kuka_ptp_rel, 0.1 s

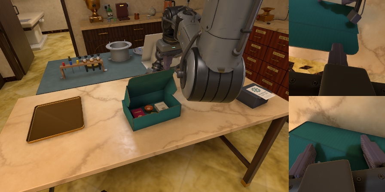R joints 20 -6 10 35 -33 -49 37, 474 -69 884, 7 50 -86, -30 -82 -49, 94. L joints 0 7 -53 106 23 -87 1, 340 -30 1085, 22 -13 -97, -48 -88 1, 0. Torso joints 747. Base. Camera -31 552 1402, 54 -62 -57, -77 -63 -4

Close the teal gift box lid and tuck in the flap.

R: PTP_REL {A1 -0.18, A2 0.01, A3 -0.19, A4 0.43, A5 -0.14, A6 -0.01, A7 -0.05}
L: PTP_REL {A1 -1.34, A2 1.88, A3 -0.94, A4 0.80, A5 0.55, A6 3.78, A7 0.54}
L: GRIP(0.1)
